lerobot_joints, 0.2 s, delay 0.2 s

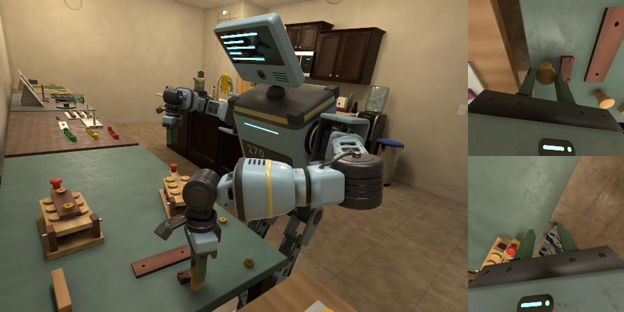R joints 126 106 -89 135 -83 101 -95, 272 -457 172, 0 0 -100, -82 -58 0, 45. L joints 116 38 -103 87 -87 79 30, 557 230 69, 0 0 -100, -31 -95 0, 37. Torso joints 434. Base. Camera 831 620 512, -64 -71 -31, -76 64 10
{"right_j1.pos": 126.1, "right_j2.pos": 105.6, "right_j3.pos": -89.4, "right_j4.pos": 134.7, "right_j5.pos": -83.4, "right_j6.pos": 101.5, "right_j7.pos": -95.5, "right_grip.pos": 41, "left_j1.pos": 116.1, "left_j2.pos": 38.5, "left_j3.pos": -102.7, "left_j4.pos": 87.3, "left_j5.pos": -87.2, "left_j6.pos": 79.0, "left_j7.pos": 30.4, "left_grip.pos": 33, "t1.pos": 434.3, "forward.pos": 0.0, "left.pos": 0.0, "turn_left.pos": 0.0}

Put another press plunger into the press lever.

{"right_j1.pos": 126.1, "right_j2.pos": 105.7, "right_j3.pos": -89.5, "right_j4.pos": 134.7, "right_j5.pos": -83.5, "right_j6.pos": 101.4, "right_j7.pos": -95.6, "right_grip.pos": 41, "left_j1.pos": 120.5, "left_j2.pos": 37.2, "left_j3.pos": -100.0, "left_j4.pos": 92.0, "left_j5.pos": -84.5, "left_j6.pos": 83.9, "left_j7.pos": 33.1, "left_grip.pos": 0, "t1.pos": 434.5, "forward.pos": 0.0, "left.pos": 0.0, "turn_left.pos": 0.0}
